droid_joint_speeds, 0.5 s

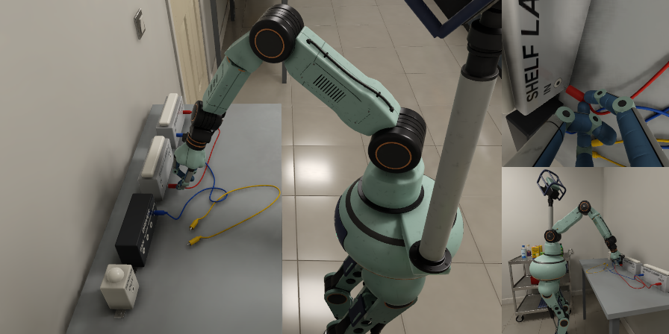R joints 20 43 102 62 22 114, 580 -127 47, 41 18 -89, -90 21 -38, 15, tips 0 28 103, 9 2 145, -8 2 145. Torso joints 322. Base. Camera 272 828 982, 6 -74 -67, -100 -5 -4

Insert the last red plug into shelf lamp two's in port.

[-0.02, 0.04, -0.08, 0.02, 0.00, 0.01, 1.00, 0.000, 0.000, 0.000, 0.000, 0.000, 0.000, 0.000, 0.000, 0.000, 0.000, 0.000, 0.000, 0.000]
